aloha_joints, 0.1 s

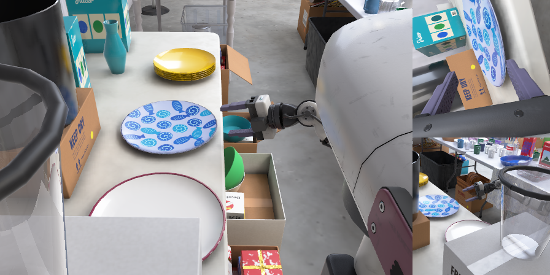R joints 47 51 -75 108 -97 47 -119, 780 247 75, 33 89 -32, -11 -30 -95, 70. Torso joints 507. Camera -80 298 630, 81 1 -58, 1 -100 0
[0.820, 0.881, -1.305, 1.882, -1.689, 0.815, -2.068, 0.64, 0.507]

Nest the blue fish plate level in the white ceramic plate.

[0.818, 0.882, -1.305, 1.879, -1.690, 0.814, -2.067, 0.64, 0.507]
